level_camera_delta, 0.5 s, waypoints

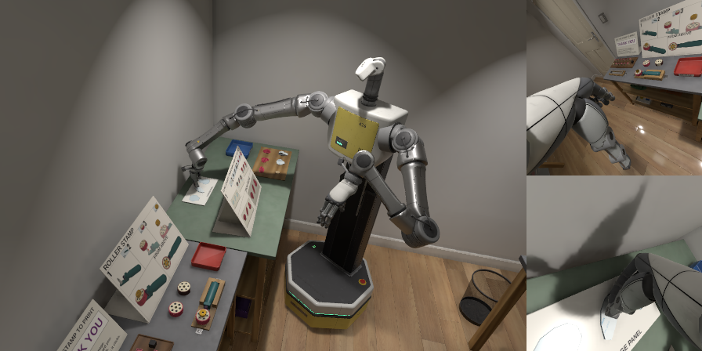R -289 1258 1655, 15 97 -18, -38 23 90, 0, tips 18 43 122, 20 56 123, 7 47 72, -11 45 63. L 323 878 1030, 0 100 0, 72 0 69, 104, tips 9 10 133, 25 -112 135, 6 -113 135, -11 -113 131. Base. Camera 1273, 4 57 82, 100 -8 0

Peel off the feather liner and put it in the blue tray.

R499468501500500500501t501508497i501495497m500501496r500501497 L500500500500500500500
